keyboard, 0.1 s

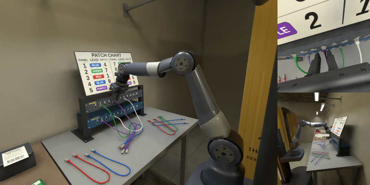R -160 235 867, -38 86 33, 67 0 75, 19. Base. Camera 1298, -1 22 97, 100 3 0

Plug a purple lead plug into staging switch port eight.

> d5 r5 s14 q6
